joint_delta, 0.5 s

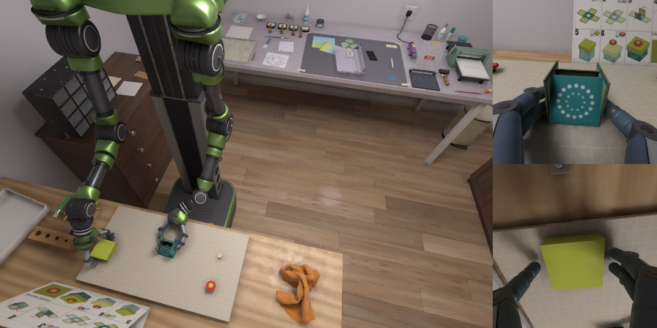R joints -8 7 81 -2 -47 -168, 572 -141 843, 0 10 -99, -100 2 0, 99, tips 0 -59 145, 12 57 147, -12 57 147. L joints -8 -17 74 115 -37 -32, 487 124 840, 97 0 -24, -2 -100 -5, 63, tips 0 41 145, 12 -39 147, -12 -39 147. Torso joints 742. Base. Camera 794 527 1940, -58 -13 -81, -22 98 0

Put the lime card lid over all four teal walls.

R499500498499503501490t500506500i500496499m500496499 L500500500500500500485t500492499i500510499m500506499 B500500500
